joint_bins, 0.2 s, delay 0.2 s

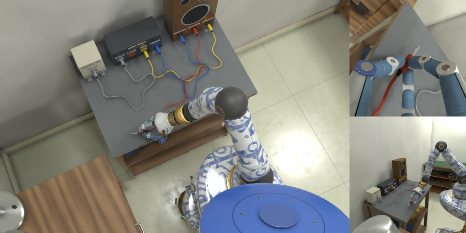R joints -11 33 9 133 -72 -42 76, 404 303 59, 14 78 -61, 91 14 38, 10, tips 0 -13 146, 9 5 145, -13 8 146. Torso joints 552. Base. Camera -1 332 1570, 27 -11 -96, -36 -93 0

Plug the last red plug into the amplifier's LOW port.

129 127 128 130 135 125 123 0 128 128 128 128 128 128 128 128 128 128 128 128 128
